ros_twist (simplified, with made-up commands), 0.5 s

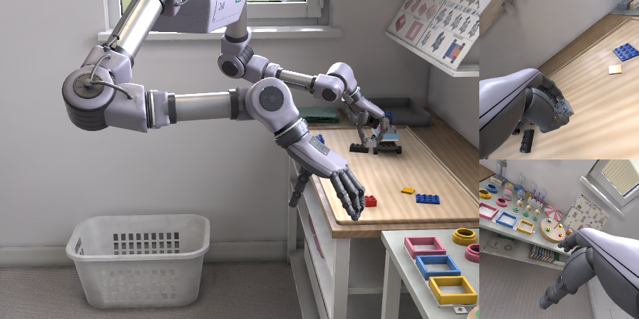R 397 -406 254, 0 0 -100, 100 0 0, 96, tips 15 -12 123, 26 105 124, 5 106 125, -16 106 122, -40 102 103. L 385 445 115, 0 0 -100, -92 -38 0, 25, tips 15 -26 124, 22 -66 125, 5 -65 125, -12 -42 57, -27 -39 52. Base. Camera 582 -1480 732, -29 90 -34, 95 31 -1

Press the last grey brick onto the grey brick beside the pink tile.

right_twist: {linear: {x: 0.000, y: 0.000, z: 0.000}, angular: {x: 0.00, y: 0.00, z: 0.00}}
right_gripper: {position: 0.096}
right_thumb: {thumb_x: 0.000, thumb_y: 0.000, thumb_z: 0.000}
right_index: {index_x: 0.000, index_y: 0.000, index_z: 0.000}
right_middle: {middle_x: 0.000, middle_y: 0.000, middle_z: 0.000}
right_ring: {ring_x: 0.000, ring_y: 0.000, ring_z: 0.000}
right_little: {little_x: 0.000, little_y: 0.000, little_z: 0.000}
left_twist: {linear: {x: 0.039, y: 0.226, z: 0.050}, angular: {x: 0.01, y: 0.00, z: -0.08}}
left_gripper: {position: 0.010}
left_thumb: {thumb_x: 0.000, thumb_y: 0.000, thumb_z: 0.000}
left_index: {index_x: 0.000, index_y: 0.000, index_z: 0.000}
left_middle: {middle_x: 0.000, middle_y: 0.000, middle_z: 0.000}
left_ring: {ring_x: 0.000, ring_y: 0.000, ring_z: 0.000}
left_little: {little_x: 0.000, little_y: 0.000, little_z: 0.000}
cmd_vel: {linear: {x: 0.000, y: 0.000}, angular: {z: 0.000}}
